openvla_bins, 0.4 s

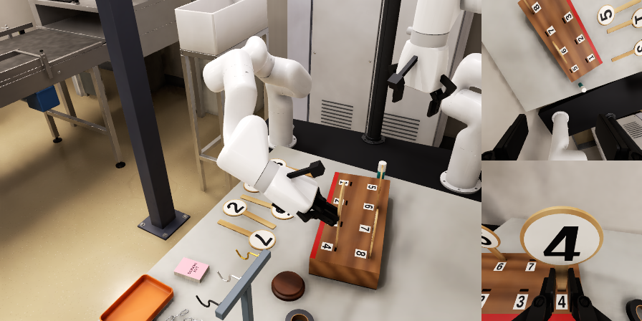R 200 121 941, 86 51 -2, -34 55 -76, 17. L 419 -138 987, 4 82 57, -58 -44 68, 89. Camera 1628, -6 -82 -56

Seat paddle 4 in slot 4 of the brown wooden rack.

128 131 131 128 128 128 0 128 128 128 128 128 128 255
